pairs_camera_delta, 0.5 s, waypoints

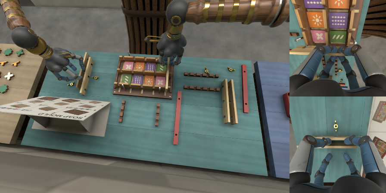R -385 -134 822, 31 34 89, -74 67 0, 65, tips 0 -42 179, 43 0 179, 0 43 179, -43 0 179. L 125 -188 765, 4 36 93, -64 -71 30, 12, tips 0 16 178, 16 1 177, -1 -15 178, -16 -2 178. Base. Camera 1604, -6 -33 -94

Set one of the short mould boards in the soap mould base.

R: position x=+0 y=+0 z=+0 rotation rx=+0.0 ry=-0.1 rz=+0.0 grip=-33 thumb thumb_x=+0 thumb_y=+14 thumb_z=-1 index index_x=-15 index_y=+0 index_z=-2 middle middle_x=+0 middle_y=-15 middle_z=-2 ring ring_x=+15 ring_y=+0 ring_z=-2 | L: position x=+3 y=+11 z=+32 rotation rx=-0.2 ry=+0.1 rz=+0.5 grip=-12 thumb thumb_x=-2 thumb_y=-9 thumb_z=-5 index index_x=-10 index_y=-9 index_z=-6 middle middle_x=+9 middle_y=+12 middle_z=-7 ring ring_x=+13 ring_y=+9 ring_z=-8 | base forward=+0 left=+0 turn_left=+0.0
